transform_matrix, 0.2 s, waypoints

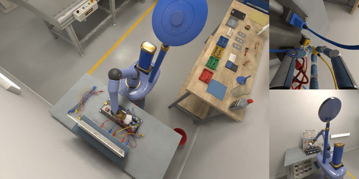R 419 271 131, -14 80 -58, -4 59 81, 13, tips 0 -14 146, 12 7 147, -13 7 147. Base. Camera 592 259 1315, -35 -15 -92, -54 84 7
matrix: -0.989 -0.042 -0.140 0.419 -0.138 0.585 0.799 0.271 0.048 0.810 -0.585 0.131; gripper: 0.013; thumb: 0.000 -0.014 0.146; index: 0.012 0.007 0.147; middle: -0.013 0.007 0.147
base: 0.000 0.000 0.000

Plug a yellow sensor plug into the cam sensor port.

matrix: -0.990 -0.068 -0.121 0.415 -0.138 0.591 0.795 0.270 0.018 0.804 -0.594 0.127; gripper: 0.000; index: 0.006 0.006 0.145; middle: -0.007 0.006 0.145
